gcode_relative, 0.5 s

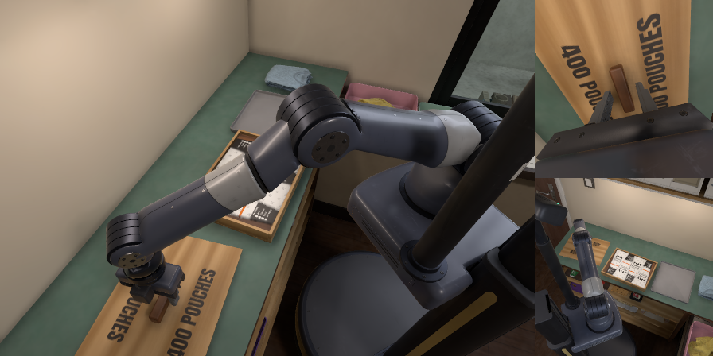R 131 645 823, 1 -1 -100, -63 -78 0, 44. Base. Camera -203 573 1493, 60 -30 -74, -42 -91 2

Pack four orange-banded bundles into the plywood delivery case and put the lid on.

G91 G1 X-0.3 Y0.6 Z-10.8
